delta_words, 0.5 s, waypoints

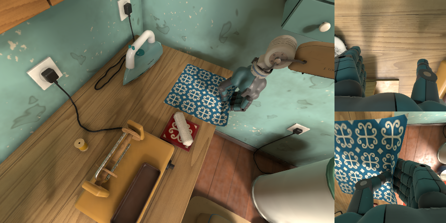R 303 536 397, -17 98 8, 88 18 -44, 0, tips 0 -10 177, 43 14 182, 14 14 182, -14 14 182, -43 14 182. L -336 481 -185, -1 100 1, 45 0 89, 156, tips 0 97 180, 43 -93 183, 14 -93 183, -14 -93 183, -43 -93 183. Camera 558, 6 86 51, 100 -7 0

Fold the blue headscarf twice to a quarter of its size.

R left 1 up 2 tipnear 2 tipright 3t500500501i500499499m500499499r500499499l500499499 L right 0 tipaway 0
